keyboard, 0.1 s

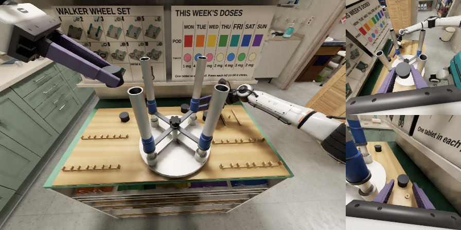R 108 431 519, -74 57 37, 44 0 90, 64. L -147 137 282, 68 69 25, 34 0 -94, 48. Base. Head -3 44. Camera 492, 0 69 72, 100 0 0

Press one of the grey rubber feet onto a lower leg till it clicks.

L> d14 r10 s12 e3 x10
